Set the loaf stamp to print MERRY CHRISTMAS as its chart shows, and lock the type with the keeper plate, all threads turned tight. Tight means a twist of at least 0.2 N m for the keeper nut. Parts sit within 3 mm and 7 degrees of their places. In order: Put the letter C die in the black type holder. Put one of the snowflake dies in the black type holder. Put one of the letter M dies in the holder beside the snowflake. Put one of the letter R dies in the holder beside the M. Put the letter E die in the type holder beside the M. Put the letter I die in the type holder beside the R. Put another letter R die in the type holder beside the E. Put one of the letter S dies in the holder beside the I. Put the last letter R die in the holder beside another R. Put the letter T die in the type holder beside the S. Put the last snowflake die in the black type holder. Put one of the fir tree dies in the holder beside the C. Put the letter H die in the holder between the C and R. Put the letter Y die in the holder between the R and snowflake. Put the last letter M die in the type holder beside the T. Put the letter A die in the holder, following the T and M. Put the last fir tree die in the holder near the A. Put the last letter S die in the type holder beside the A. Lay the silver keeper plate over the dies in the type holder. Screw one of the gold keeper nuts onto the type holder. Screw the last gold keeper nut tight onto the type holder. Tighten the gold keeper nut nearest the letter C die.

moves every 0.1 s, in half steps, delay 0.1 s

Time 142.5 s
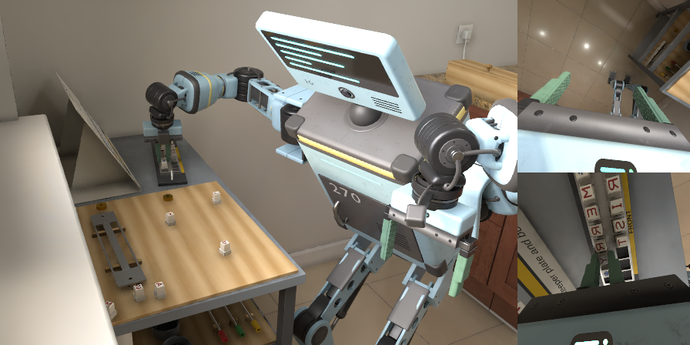C525 R433664618496598518597500525015e496612656 L566616418499600500433499574110e643566426

R500502500500500500510
R500502500500500500509
hold
hold
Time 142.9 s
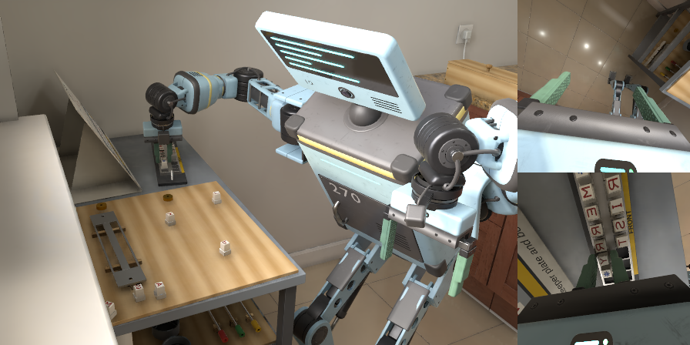C525 R433665618496598518597500525024e496612656 L566616418499600500433499574110e643566426

R500498500
R500490500
R499478498500502500500
R499460491500504500500e491506496
R501452476499508498507e480506491
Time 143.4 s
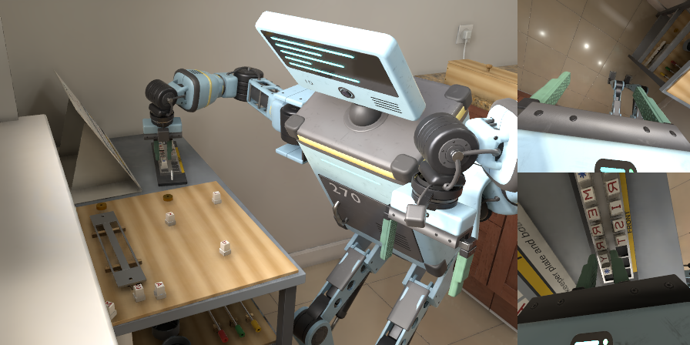C525 R433660617496598518597500523024e495612656 L566616418499600500433499574110e643566426

R504466446498520497500e457504477
R503484415497532495500
R502494390495540496500
R505500376495546496500
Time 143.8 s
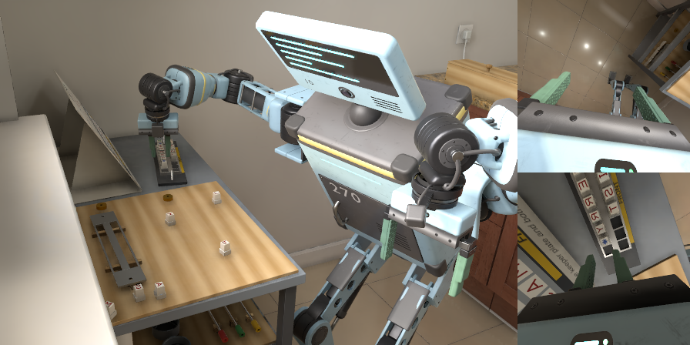C525 R434655600502599516600498502031e483613649 L566616418499600500433500574110e643566426

R505500369492548495500
R504500367492548495500
R503500370493548497500
R503500370493548497500
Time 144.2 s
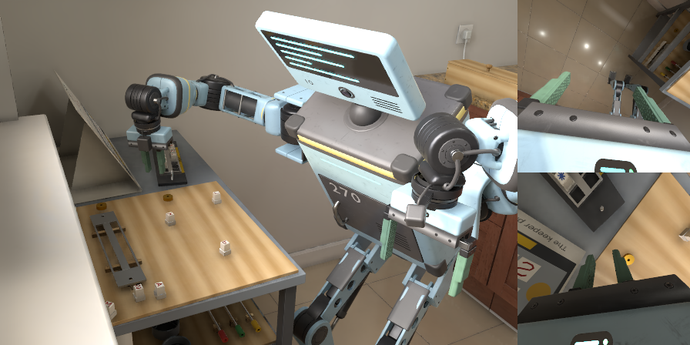C525 R435655571509599509594495467031e466615633 L566616418499600500433500574110e643566426

R502500369492548498500e442502416
R501500367492548498500e450500418
R502500369491548501500e457498416
R502500369491548501500
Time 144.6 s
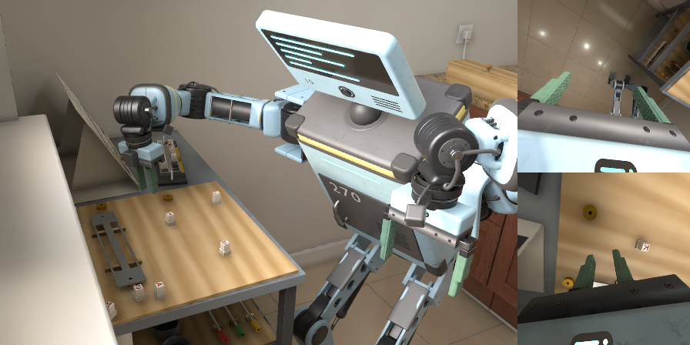C525 R436655543512599500576491436031e455615614 L566617418499600500433500574110e643566426

R499498368491548501500
R499498368491548501500
R499500368492548503500
R500500370492548503500
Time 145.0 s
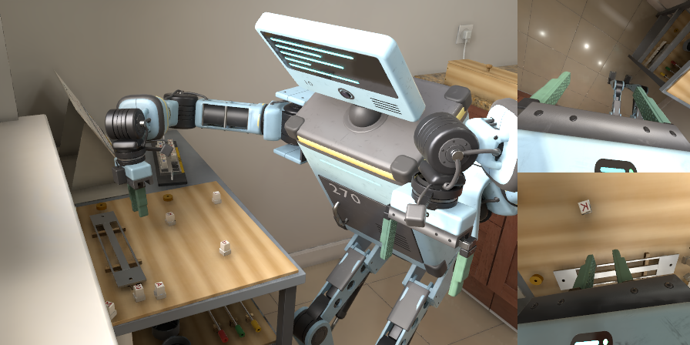C525 R436655514509599491549488414031e449615592 L566616418499600500433500574110e643567426

R498500369493548504500
R498498369493548504500
R498498369493548504500
R497500372494548506500
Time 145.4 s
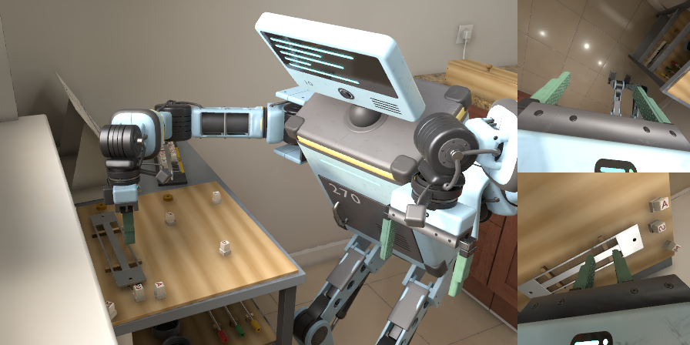C525 R436654485503599485515484402031e449615568 L566616418499600500433500574110e643567426

R495502373494548506500
R495504376494548506500
R496508389495542508500
R496510408497534507500
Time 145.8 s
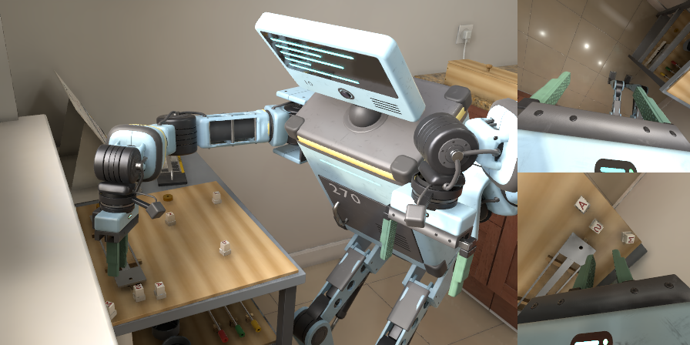C525 R436655458493598483482481403031e458613542 L566616418499600500433500574110e643567426

R497510443499522506500
R496508472499512503500
hold
R497502499498502501500
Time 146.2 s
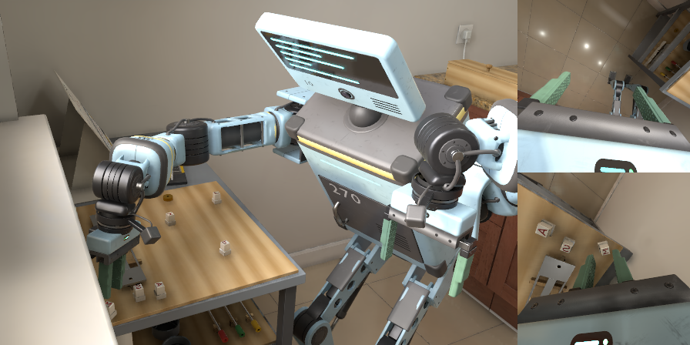C525 R436657450489598483472481406031e463612533 L566616418499600500433500574110e643567426

hold
hold
R498510497500504500500
R496522493499508498500
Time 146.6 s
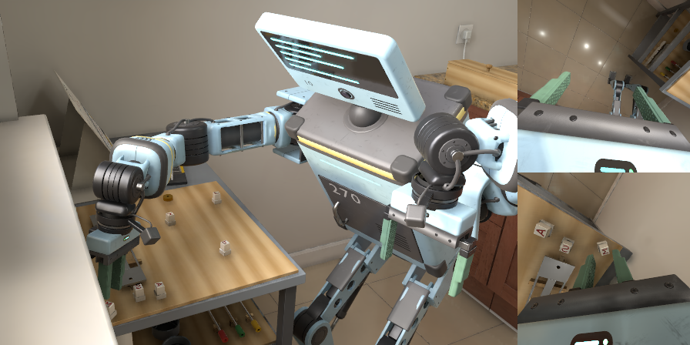C525 R436658450488598483470480407031e463613533 L566616418499600500433499574110e643567426

R497532492499506498500
R496534493500504500500
R496528493
R498520497500502500469
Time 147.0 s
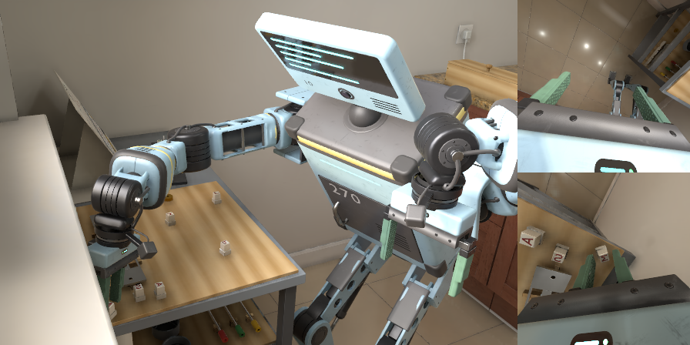C525 R435664448488598483467480408031e465616531 L566616418499600500433499574110e643567426

hold
hold
hold
R499504498
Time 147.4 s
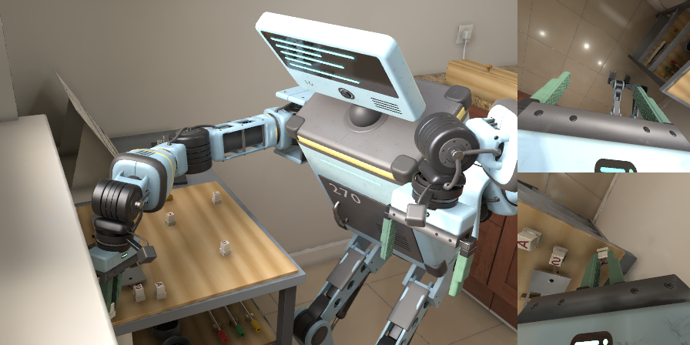C525 R435665448488598483466480408015e465616531 L566616418499600500433499574110e643567426

R499496498
R500484500
R500458504500496500500
R501442516500492500500
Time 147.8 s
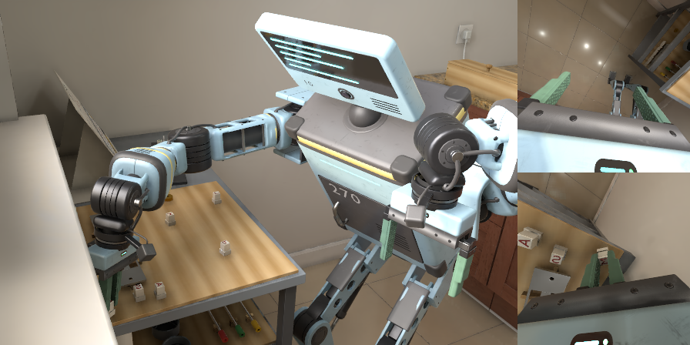C525 R435661448489598483467480408015e465614531 L566616418499600500433499574110e643567426

R503450546502484499500
R503470576502474499500
R504488604503464498500e445502611
R506498622506456498500e450502624
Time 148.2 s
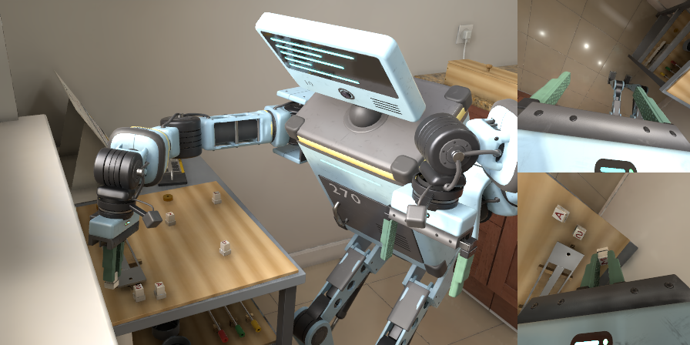C525 R435653463492598482485481403015e455612548 L566616418499600500433499574110e643566426

R508502629506452498500
R508504632506452498500
R507500631504452500500
R507502631506452501500
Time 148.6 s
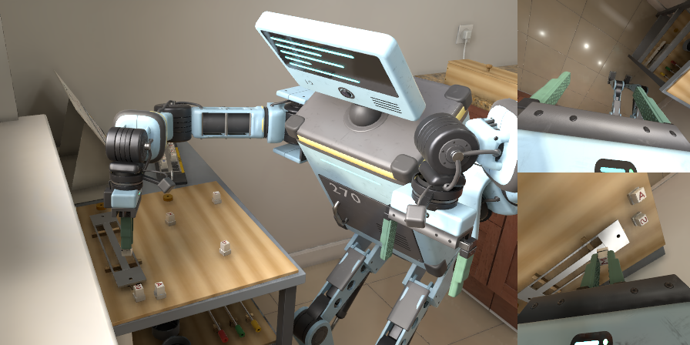C525 R437653491498599484520484403015e448614575 L566616418499600500433499574110e643566426

R507502631506452501500
R508502632506452501500
R508502632506452501500
R507502631506452501500
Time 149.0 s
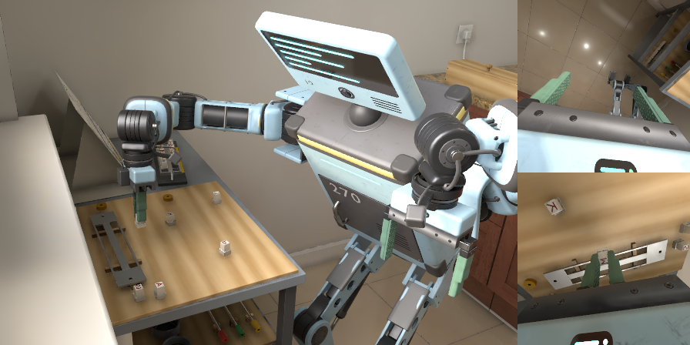C525 R438654519501599487553488416015e451615601 L566616418499600500433499574110e643566426

R507502631506454501500
R505500632507454503500
R505500632505452504500
R507500631504452502500
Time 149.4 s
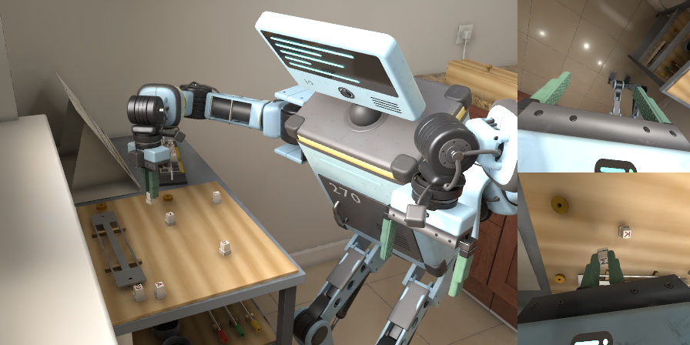C525 R439654548503600491579492439015e461615625 L566616418499600500433499574110e643566426

R506502629504454502500
R504500630503454505500
R506500629503452505500
R506500629502452503500e585498571
